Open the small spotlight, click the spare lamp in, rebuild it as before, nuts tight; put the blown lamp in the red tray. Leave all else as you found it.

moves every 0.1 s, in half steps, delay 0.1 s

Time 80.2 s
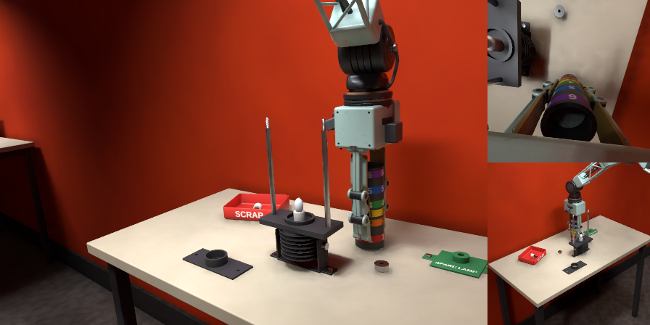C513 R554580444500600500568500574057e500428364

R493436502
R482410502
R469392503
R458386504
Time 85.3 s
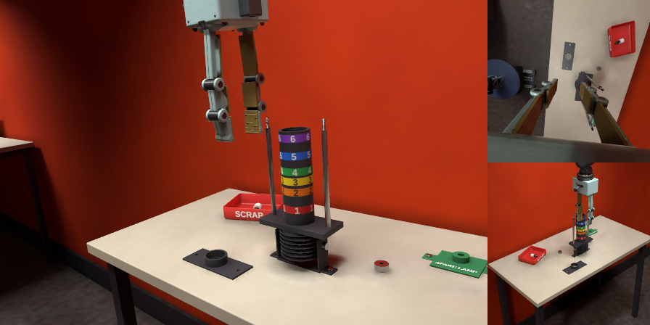C513 R488527427501600501568499574062e455366343

R439618549
R450624549
R460630539501500501500
R472636532
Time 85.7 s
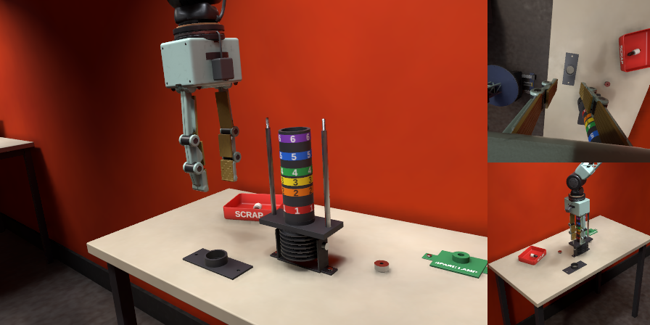C513 R477552436500600498568501573062e452383360

R482630519
R493614510
R500584503
R503556500
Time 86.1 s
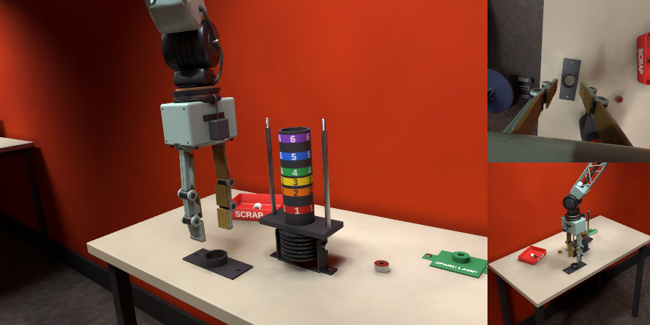C513 R475576439500600498568501573062e454398371

R503530500
hold
R500502500
hold
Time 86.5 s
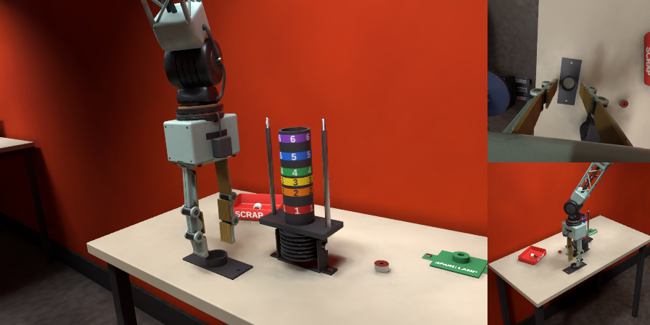C513 R475579439500600500568500573062e454400372

hold
R500516500
R501528501
R501536501
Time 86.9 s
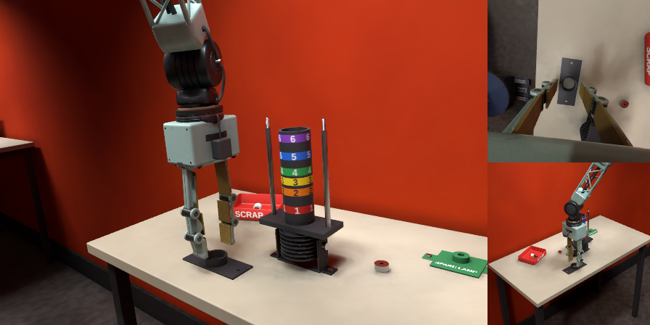C513 R475582439500600500568500573062e455402373

R501526501
R500516500
hold
hold
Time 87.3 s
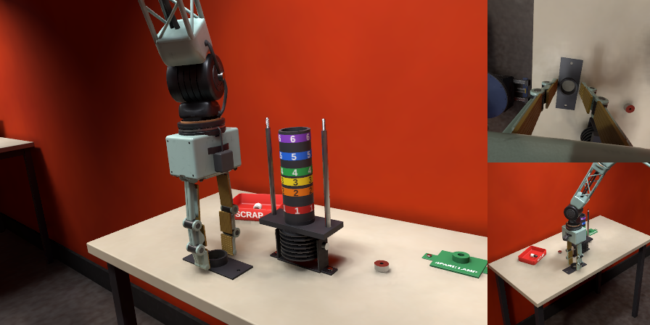C513 R475586439500600500568500573062e455405374

R500498500500500500460
R500500500500500500460
R500500500500500500460
R500500500500500500460
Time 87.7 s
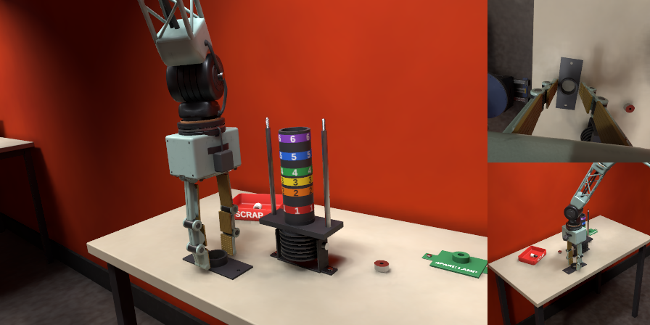C513 R475586439500600500568500573049e455405374

R500500500500500500460
R500500500500500500490
R500500500500500500490
R500500500500500500490
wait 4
R500484500
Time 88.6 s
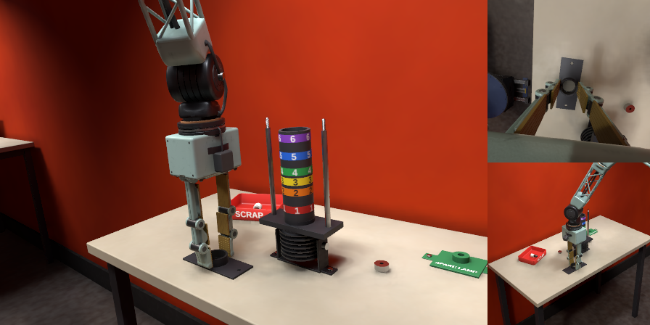C513 R475586439500600500568500573047e455405374

R500464500
R500432500
R500406500
R500380500
